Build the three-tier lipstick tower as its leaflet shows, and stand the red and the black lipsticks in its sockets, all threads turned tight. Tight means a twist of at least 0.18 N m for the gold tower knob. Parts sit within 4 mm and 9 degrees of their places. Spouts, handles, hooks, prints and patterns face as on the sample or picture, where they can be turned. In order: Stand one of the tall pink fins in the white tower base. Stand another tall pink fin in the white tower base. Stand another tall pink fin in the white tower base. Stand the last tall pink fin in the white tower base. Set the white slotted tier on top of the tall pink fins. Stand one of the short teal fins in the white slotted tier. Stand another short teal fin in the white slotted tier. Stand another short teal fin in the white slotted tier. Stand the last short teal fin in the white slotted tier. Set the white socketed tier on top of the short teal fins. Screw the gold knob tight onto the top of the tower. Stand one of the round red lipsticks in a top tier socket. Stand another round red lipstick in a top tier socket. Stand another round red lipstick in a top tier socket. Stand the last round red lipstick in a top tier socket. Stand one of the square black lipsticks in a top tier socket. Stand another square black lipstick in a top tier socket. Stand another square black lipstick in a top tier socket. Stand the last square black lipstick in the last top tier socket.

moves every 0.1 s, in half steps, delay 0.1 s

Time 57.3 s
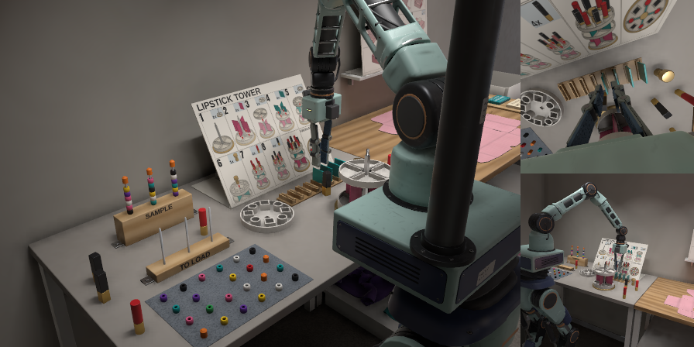C526 R537649575501600499577500564020e539519510

hold
R500500500
R498510499
R494526493
R492538494501500502500
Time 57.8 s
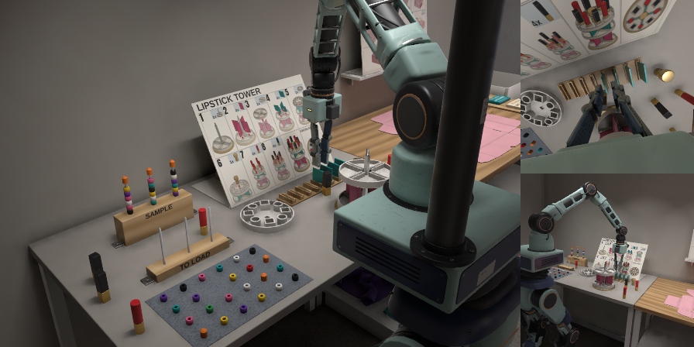C526 R537650575500600500577500564020e539521511

R495542497
R500532500
R500514500
hold
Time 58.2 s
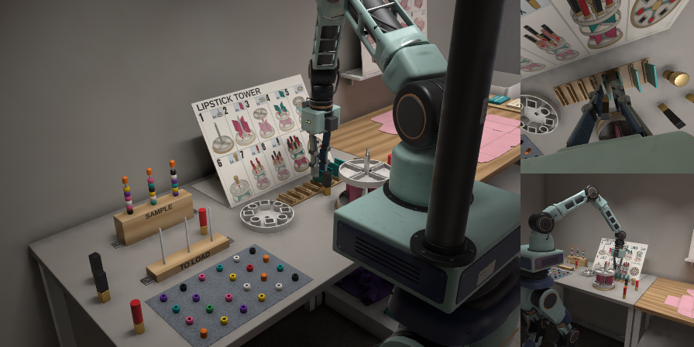C526 R536658574500600500577501564020e539524513

hold
R500500500500500500480
hold
hold
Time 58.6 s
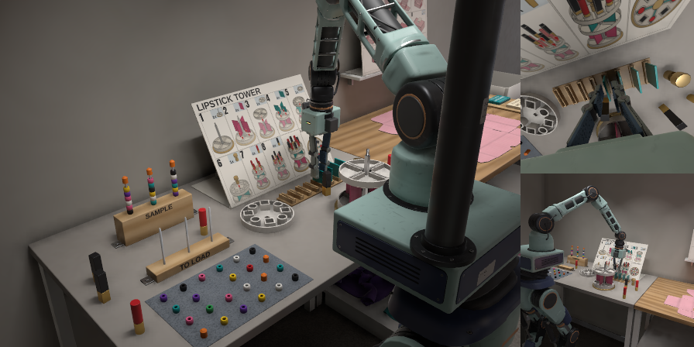C526 R536658574500600500577500564013e539524513

hold
hold
hold
R500490500
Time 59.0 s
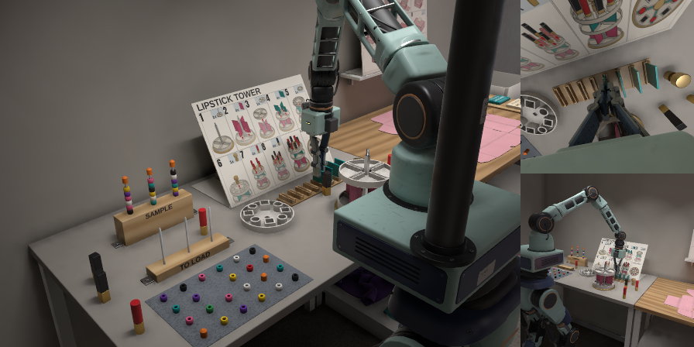C526 R536658574500600500576500565003e539524513

R500472500
R500446500
R503424497
R508414490500500500500
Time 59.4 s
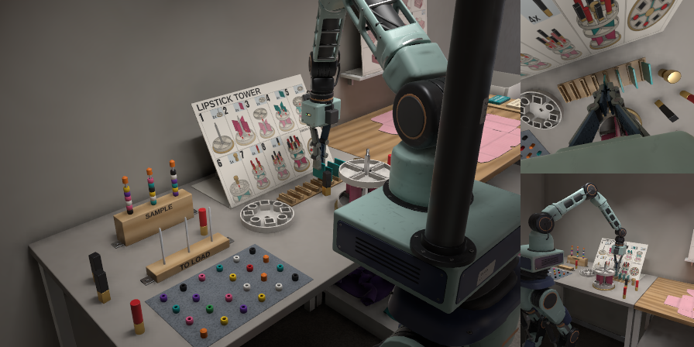C526 R536648574499600500577500564003e540517509

R518408481502498501500
R529408468e520432443
R537414459501498502500e523434438
R541422452501500502500
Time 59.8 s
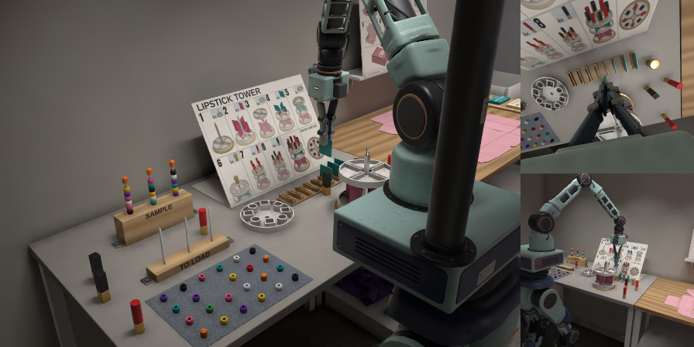C526 R542628568498600503576500565003e545503496

R548432446501500502500
R554440440501498502500
R559448435501498502500
R564458429502498501500
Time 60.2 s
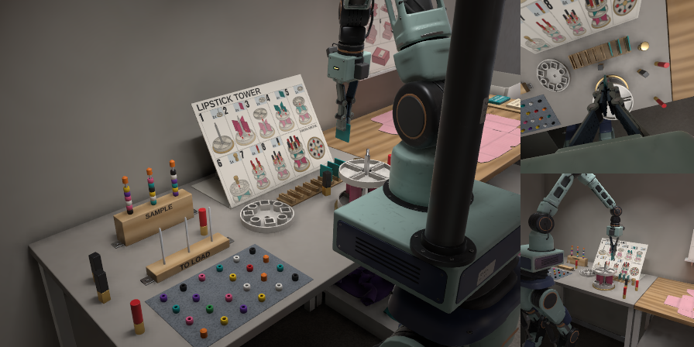C526 R553614555496600505576500565003e553490481

R565470427
R567486424501500502500
R563508427501500502500
R551538443
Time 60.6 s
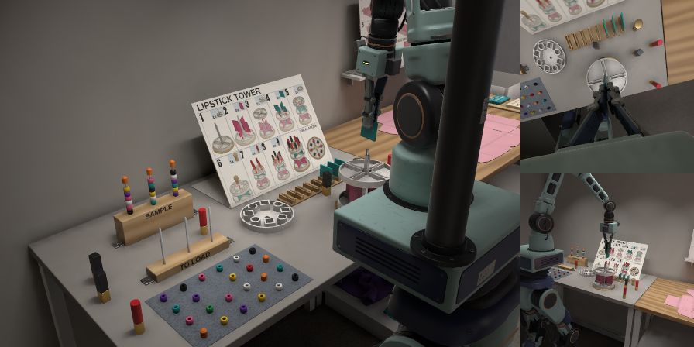C526 R567611538494600507575500566003e562484467

R531570469500500500500
R511580489
R503570497
R499544498
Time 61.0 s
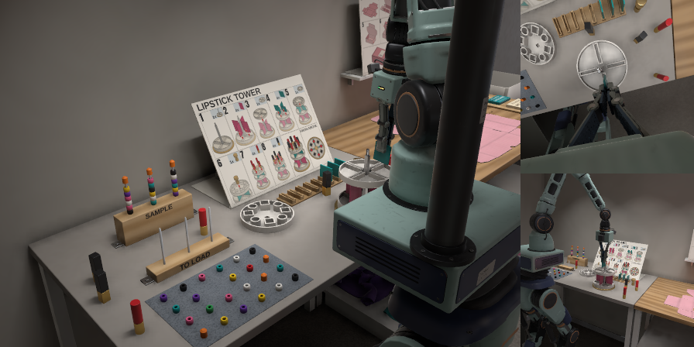C526 R571626534494600506575500566003e562487475

R500520500
hold
hold
hold
R498500499
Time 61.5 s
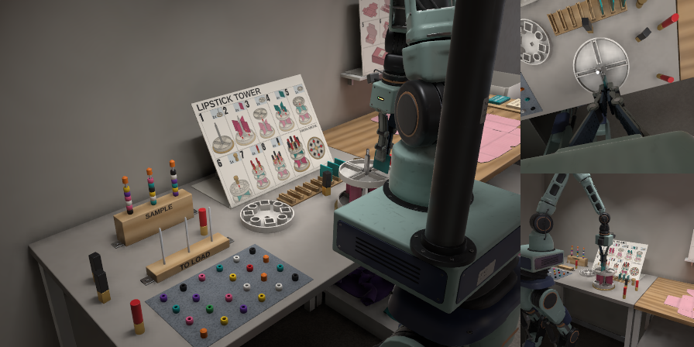C526 R571628534494600507575500566003e562488477

R495502495
R494504493
R495506495500502500500
R497508497
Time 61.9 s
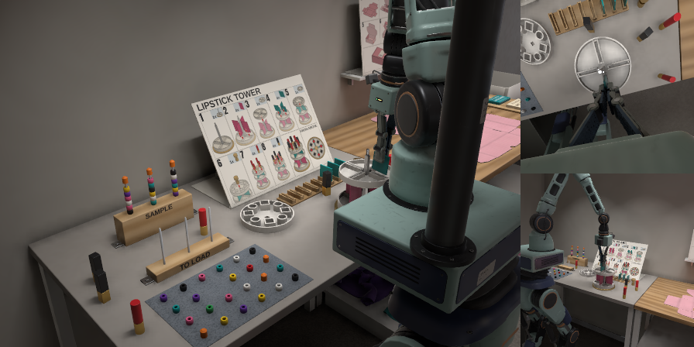C526 R570629533494600507576500566003e561488477

R499510498
R500510500
R502508499
R503504497
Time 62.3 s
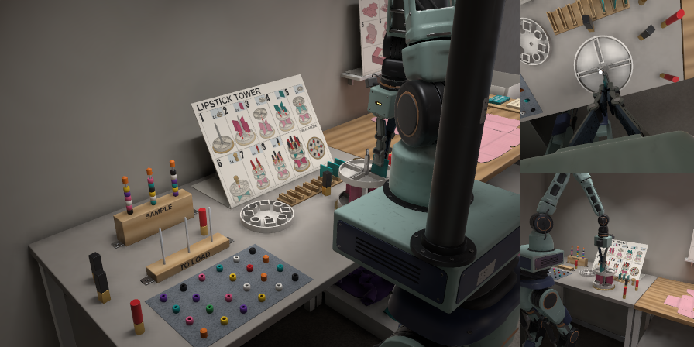C526 R570631532494600507576500565003e561489479

R501504498
R500506500495500497500
R497508503492500494500
R495508503492500492500
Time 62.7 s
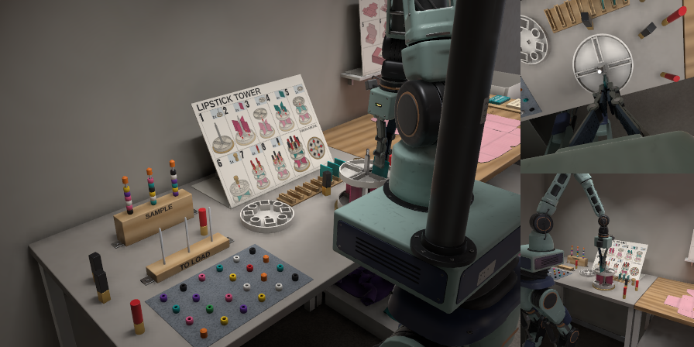C526 R570632532497600503576500565003e560490481

R497506503494500493500
R499506502
R499506502499500498500
R501508502
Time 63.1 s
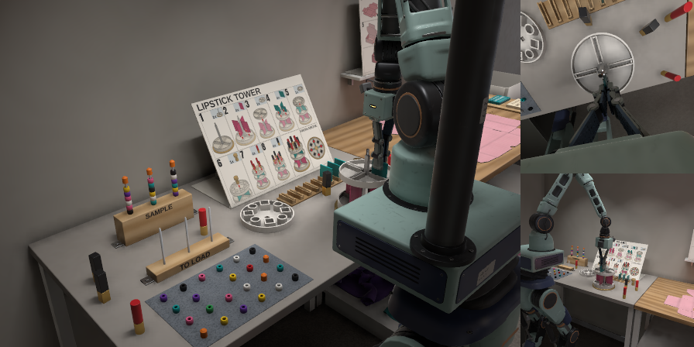C526 R569634533500600500576500565003e557491483

R500512500
hold
R500500500
hold
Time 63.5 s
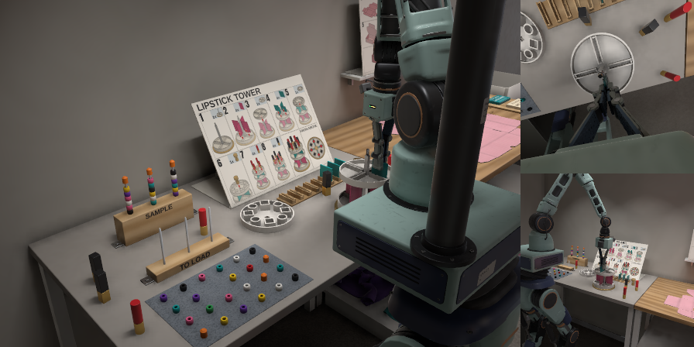C526 R569633533500600501576500565003e557491483

hold
hold
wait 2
R500502500498500501514
hold
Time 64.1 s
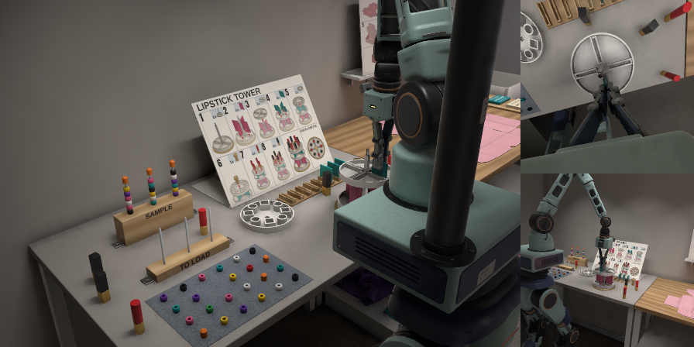C526 R569634533500600500576500565003e557491484

hold
hold
R500490500
R500470500
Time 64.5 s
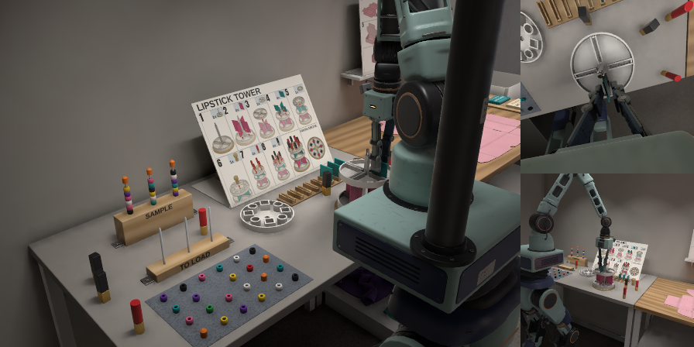C526 R569634533500600500576500565020e557491483

R497446505
R488430518
R477434539
R464458567
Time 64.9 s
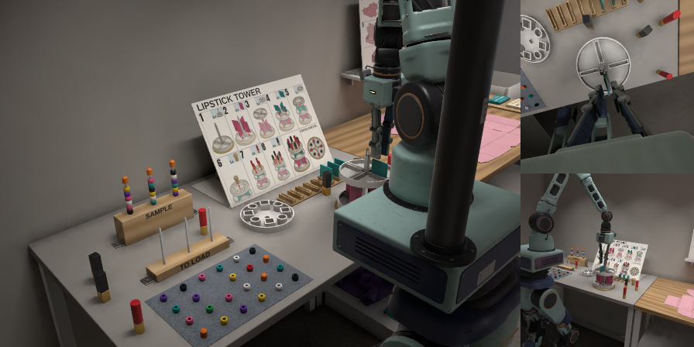C526 R568621536500600500576500565020e557487475

R452490585
R447518590
R448534586
R452542585
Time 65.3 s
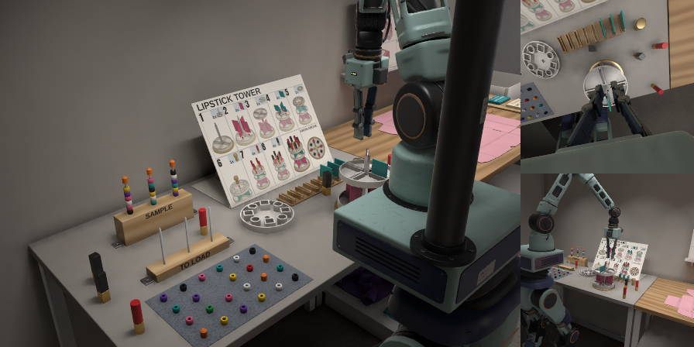C526 R558620554500600499576501565020e551495488

R454552583502502501500
R456562578
R459568573
R464576566
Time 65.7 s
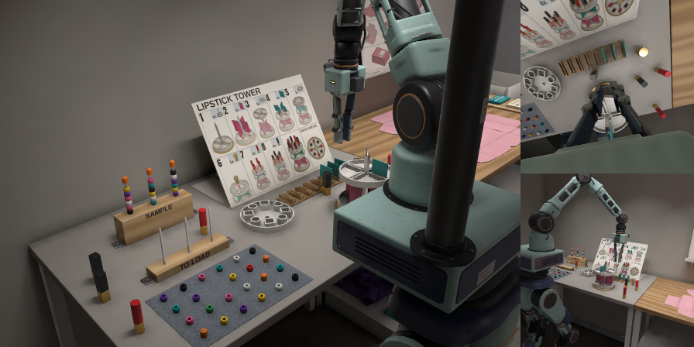C526 R548632571500600499576501565020e545510504

R474578550
R485568529
R493550512
R499526504
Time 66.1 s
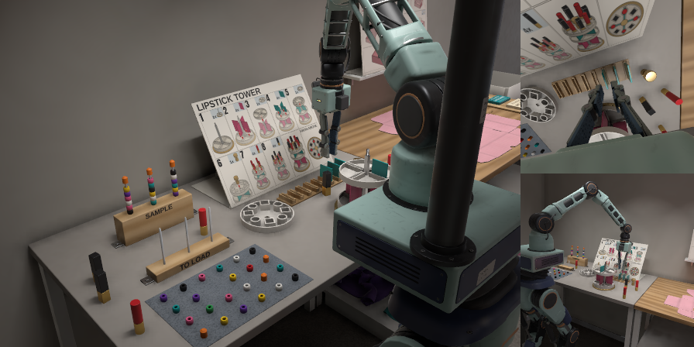C526 R544647580500600499576501565020e543522513

hold
hold
R499500498
hold
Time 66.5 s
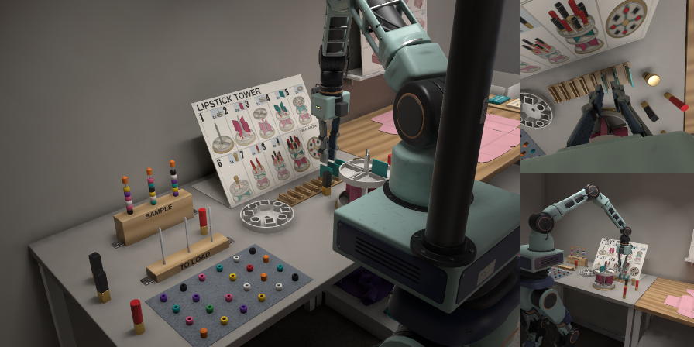C526 R544649580500600500576500565020e543522513

R498506499
R495520495
R492534494
R495542495
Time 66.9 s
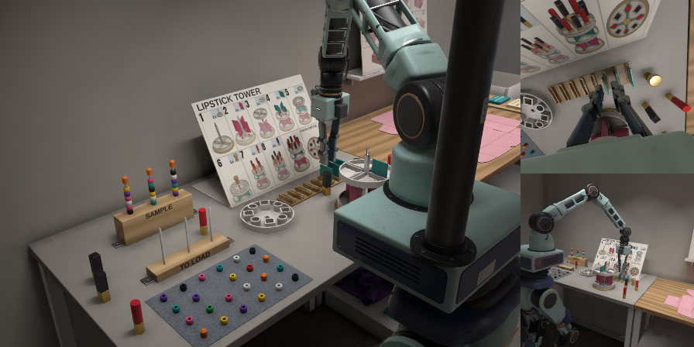C526 R543652580500600500576500565020e542524514

R498536499
R500520500
hold
hold
